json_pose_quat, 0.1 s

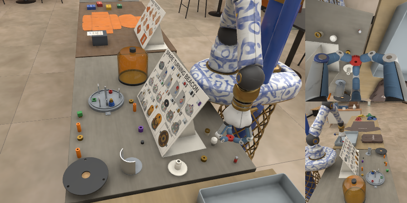R 221 404 136, 0 0 -100, 33 94 0, 23, tips 0 -20 132, 16 9 132, -17 9 132. Base. Camera 635 894 722, -20 -77 -60, -97 23 4
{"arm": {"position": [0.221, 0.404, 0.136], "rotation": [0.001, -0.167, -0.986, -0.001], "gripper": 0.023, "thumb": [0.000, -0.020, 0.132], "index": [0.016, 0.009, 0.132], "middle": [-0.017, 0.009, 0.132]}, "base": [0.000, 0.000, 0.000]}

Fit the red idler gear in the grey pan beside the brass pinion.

{"arm": {"position": [0.222, 0.405, 0.192], "rotation": [0.002, -0.167, -0.986, 0.002], "gripper": 0.008, "thumb": [0.000, -0.018, 0.131], "index": [0.012, 0.007, 0.130], "middle": [-0.013, 0.007, 0.130]}}
